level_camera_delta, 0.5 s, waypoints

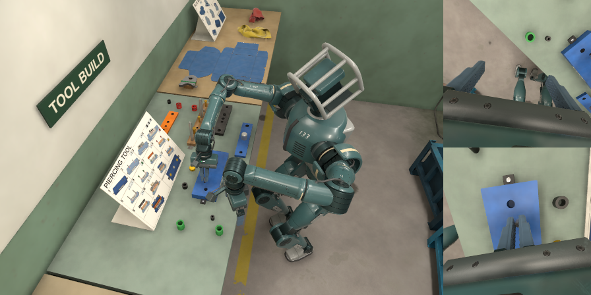R -92 1053 781, -3 97 -26, -99 1 13, 8. L 27 895 537, 0 100 0, -30 0 95, 110. Base. Camera 1122, -1 74 67, 100 2 0

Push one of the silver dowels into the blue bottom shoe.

R497506502500501501492
